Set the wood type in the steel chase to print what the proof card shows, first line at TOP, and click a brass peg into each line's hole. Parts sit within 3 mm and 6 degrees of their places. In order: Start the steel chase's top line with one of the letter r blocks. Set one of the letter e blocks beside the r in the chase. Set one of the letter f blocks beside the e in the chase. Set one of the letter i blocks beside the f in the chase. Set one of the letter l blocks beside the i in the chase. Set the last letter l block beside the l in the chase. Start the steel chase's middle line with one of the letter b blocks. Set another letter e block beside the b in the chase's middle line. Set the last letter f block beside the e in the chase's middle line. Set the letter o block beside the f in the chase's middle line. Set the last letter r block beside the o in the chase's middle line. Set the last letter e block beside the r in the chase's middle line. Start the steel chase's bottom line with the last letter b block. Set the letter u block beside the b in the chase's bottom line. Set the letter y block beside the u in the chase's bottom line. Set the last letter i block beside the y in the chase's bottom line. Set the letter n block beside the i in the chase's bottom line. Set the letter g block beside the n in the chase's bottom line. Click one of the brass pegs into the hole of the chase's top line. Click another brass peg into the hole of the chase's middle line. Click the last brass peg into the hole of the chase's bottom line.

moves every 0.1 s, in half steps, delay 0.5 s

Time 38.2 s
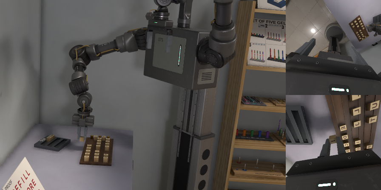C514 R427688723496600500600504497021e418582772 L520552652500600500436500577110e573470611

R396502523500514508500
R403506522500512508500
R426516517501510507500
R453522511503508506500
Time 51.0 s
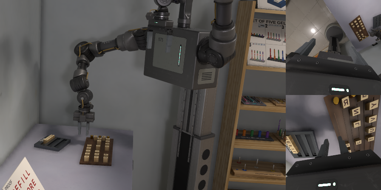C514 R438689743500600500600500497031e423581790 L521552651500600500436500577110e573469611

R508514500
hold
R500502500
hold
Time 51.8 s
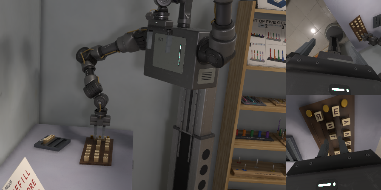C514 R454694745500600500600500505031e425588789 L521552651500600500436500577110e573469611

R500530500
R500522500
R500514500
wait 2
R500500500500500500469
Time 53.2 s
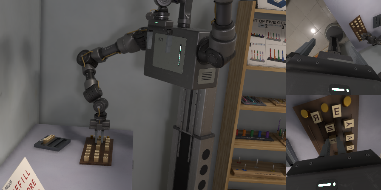C514 R454700745500600500600500505021e427591788 L521552651500600500436500577110e573469611

R443454482501502501500e479460492
R409472473501506504500e478464482
R392490469501510504500
R388496468500512506500
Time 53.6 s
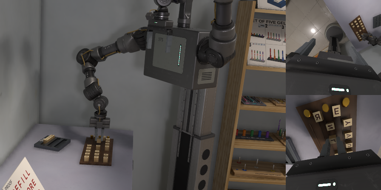C514 R453694745500600500600500505021e426588790 L521552651500600500436500577110e573469611

R389500469501512507500
R388498470500514508500
R389498469500514508500
R389498469500514508500
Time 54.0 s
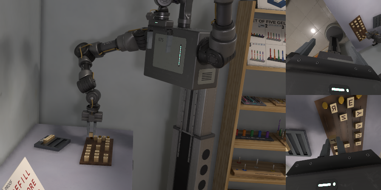C514 R437688740498600500600502501021e422581788 L521552651500600500436500577110e573470611

R388500468503512509500
R389500469503512509500
R395502469501514510500
R402506474500514508500
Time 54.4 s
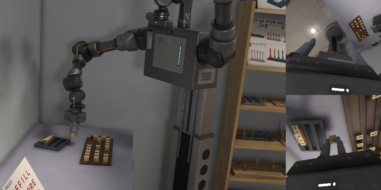C514 R414687734493600500599507492021e419579782 L521552651500600500436500577110e573470611

R427516480501510507500
R452522487503508506500
R479522495501504504500
R494514500
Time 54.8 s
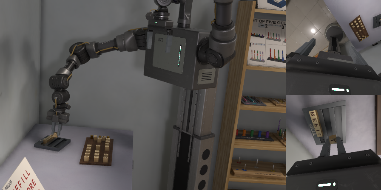C514 R391688728488599502598512482021e417580770 L521552651500600500436500577110e573470611

R500508503
hold
hold
R501500499
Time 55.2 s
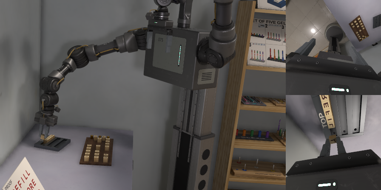C514 R380691725485599504596515476021e418584761 L521552651500600500436500577110e573470611

hold
hold
hold
R503514509
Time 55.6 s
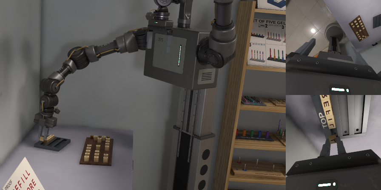C514 R380693725485599504596516477021e418585761 L521552652500600500436500577110e573470611

R502526514
R504528513
R503520509
R507510504
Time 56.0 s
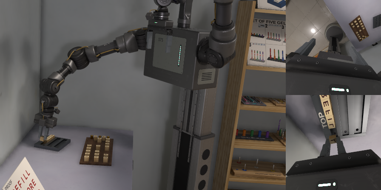C514 R380693725485599504596516477021e418585760 L521552651500600500436500577110e573470611

R508502500499500499500
R507502504497500491500
R503508509495500483500
R501512513497500479500
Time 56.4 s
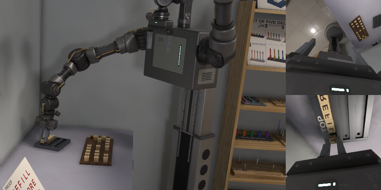C514 R380698727485599504596516477021e419588760 L521552651500600500436500577110e573470611

R501512513495500480500
R500506508498500489500
R499502501499500496514
R500500500500500500509
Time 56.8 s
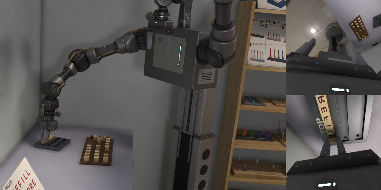C514 R381699728490600502597510476021e420588760 L521552651500600500436500577110e573470611

hold
hold
R500496500
R500484500
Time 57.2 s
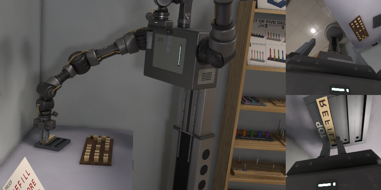C514 R381700730500600500597500476025e421590755 L521552651500600500436500577110e573470611

R501470499
R516454494
R533446483
R559458470500498500500
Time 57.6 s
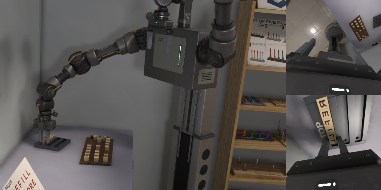C514 R381700730500600500597500476030e421590756 L521552651500600500436500577110e573470611

R579478459501494499500e496482520
R588494454501490499500e499494501
R588498454501488499500
R589500455499486499500
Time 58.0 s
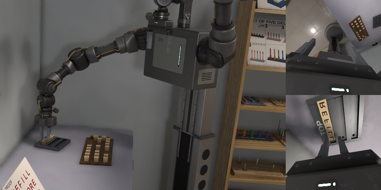C514 R384692728500600500597500476030e418584763 L520552651500600500436500577110e573470611

R592500455499486499500
R592502455500486500500
R589500452500488500500
R589500452501488499500
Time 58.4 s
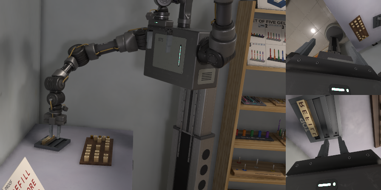C514 R401689719499600500598501482030e417582765 L521552651500600500436500577110e573470611

R589500452500486497500
R592504452499486499500
R588508457500488500500
R568516467500490500500
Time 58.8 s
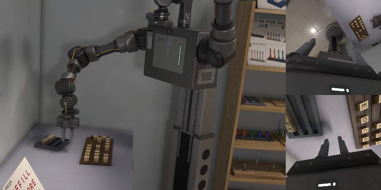C514 R420689710499600500600501492030e418585760 L521552652500600500436500577110e573470611

R545522478500492500500
R522520491
R506514497500498500500
hold
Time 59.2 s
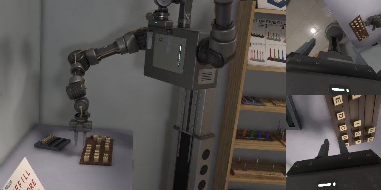C514 R438690700500600500600500501030e421590750 L521552651500600500436500577110e573470611

R500504500
hold
hold
hold
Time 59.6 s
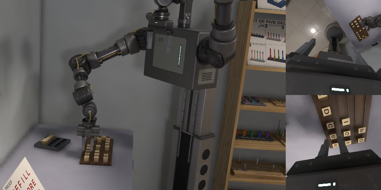C514 R444693697500600500600500505030e423593746 L521552651500600500436500577110e573470611

hold
hold
R500514500
R501528501
R501530501
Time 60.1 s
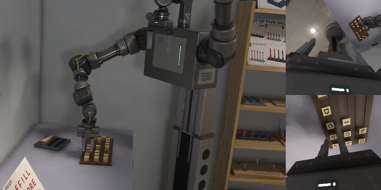C514 R444694697500600500600500505030e423594746 L521552651500600500436500577110e573470611

R500522500
R500514500
hold
hold
hold
